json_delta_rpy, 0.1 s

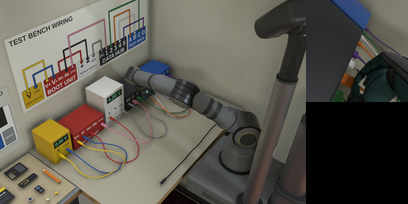R 560 -77 36, 7 -3 -100, -14 -99 2, 0, tips 13 33 91, 16 45 92, 5 36 59. Base. Camera -228 942 995, 47 -64 -61, -80 -61 2

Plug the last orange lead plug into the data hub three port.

{"arm": {"position": {"x": 0.9, "y": -0.2, "z": 0.3}}}
